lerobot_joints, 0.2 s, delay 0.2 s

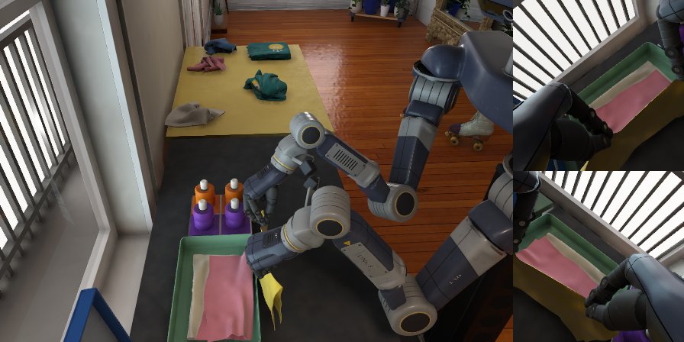R joints -52 51 40 93 -25 -94 -3, 531 17 185, -6 15 -99, 99 16 -3, 0, tips 16 41 125, 23 48 125, 7 53 126, -10 43 56, -22 42 51. L joints 8 39 -8 101 18 -105 5, 530 158 185, -6 -15 -99, -99 15 4, 0, tips 15 -40 125, 23 -45 124, 8 -49 126, -10 -43 56, -22 -41 51. Torso joints 555. Base. Camera 579 713 848, -4 -80 -60, -100 5 0
{"right_j1.pos": -52.4, "right_j2.pos": 50.6, "right_j3.pos": 39.6, "right_j4.pos": 92.5, "right_j5.pos": -25.5, "right_j6.pos": -94.5, "right_j7.pos": -2.9, "right_grip.pos": 0, "right_thumb_x.pos": 16.2, "right_thumb_y.pos": 40.8, "right_thumb_z.pos": 125.3, "right_index_x.pos": 23.2, "right_index_y.pos": 47.7, "right_index_z.pos": 124.8, "right_middle_x.pos": 7.3, "right_middle_y.pos": 52.9, "right_middle_z.pos": 126.0, "right_ring_x.pos": -9.8, "right_ring_y.pos": 43.0, "right_ring_z.pos": 55.8, "right_little_x.pos": -21.9, "right_little_y.pos": 41.7, "right_little_z.pos": 50.9, "left_j1.pos": 7.9, "left_j2.pos": 39.2, "left_j3.pos": -8.3, "left_j4.pos": 101.3, "left_j5.pos": 17.7, "left_j6.pos": -104.8, "left_j7.pos": 5.0, "left_grip.pos": 0, "left_thumb_x.pos": 15.2, "left_thumb_y.pos": -39.7, "left_thumb_z.pos": 125.3, "left_index_x.pos": 23.2, "left_index_y.pos": -45.0, "left_index_z.pos": 123.8, "left_middle_x.pos": 8.3, "left_middle_y.pos": -49.5, "left_middle_z.pos": 126.1, "left_ring_x.pos": -10.0, "left_ring_y.pos": -42.5, "left_ring_z.pos": 56.2, "left_little_x.pos": -21.6, "left_little_y.pos": -41.5, "left_little_z.pos": 51.2, "t1.pos": 554.7, "forward.pos": 0.0, "left.pos": 0.0, "turn_left.pos": 0.0}

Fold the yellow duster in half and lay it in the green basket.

{"right_j1.pos": -47.9, "right_j2.pos": 53.5, "right_j3.pos": 39.2, "right_j4.pos": 84.2, "right_j5.pos": -24.7, "right_j6.pos": -89.7, "right_j7.pos": -3.3, "right_grip.pos": 0, "right_thumb_x.pos": 17.4, "right_thumb_y.pos": 61.7, "right_thumb_z.pos": 116.9, "right_index_x.pos": 21.1, "right_index_y.pos": 40.8, "right_index_z.pos": 121.9, "right_middle_x.pos": 5.0, "right_middle_y.pos": 43.2, "right_middle_z.pos": 121.1, "right_ring_x.pos": -9.9, "right_ring_y.pos": 43.2, "right_ring_z.pos": 55.7, "right_little_x.pos": -21.5, "right_little_y.pos": 41.8, "right_little_z.pos": 50.9, "left_j1.pos": 7.3, "left_j2.pos": 42.6, "left_j3.pos": -8.2, "left_j4.pos": 92.7, "left_j5.pos": 17.4, "left_j6.pos": -99.5, "left_j7.pos": 3.7, "left_grip.pos": 0, "left_thumb_x.pos": 16.7, "left_thumb_y.pos": -61.3, "left_thumb_z.pos": 116.7, "left_index_x.pos": 21.0, "left_index_y.pos": -39.3, "left_index_z.pos": 122.1, "left_middle_x.pos": 5.5, "left_middle_y.pos": -39.6, "left_middle_z.pos": 120.8, "left_ring_x.pos": -10.1, "left_ring_y.pos": -42.8, "left_ring_z.pos": 56.0, "left_little_x.pos": -21.1, "left_little_y.pos": -41.4, "left_little_z.pos": 51.6, "t1.pos": 554.7, "forward.pos": 0.0, "left.pos": -0.1, "turn_left.pos": 0.0}
